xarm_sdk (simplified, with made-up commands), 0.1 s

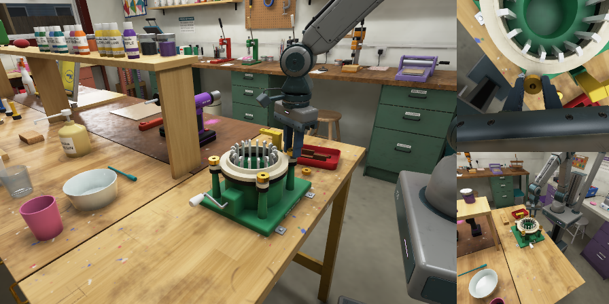R 439 14 1001, 0 0 -100, 77 -64 0, 26. Camera 316 643 1312, 39 -80 -44, -91 -42 -4
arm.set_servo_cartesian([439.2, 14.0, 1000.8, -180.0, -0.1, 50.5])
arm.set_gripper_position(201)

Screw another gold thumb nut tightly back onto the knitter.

arm.set_servo_cartesian([439.2, 12.9, 1000.8, -180.0, -0.1, 50.9])
arm.set_gripper_position(317)
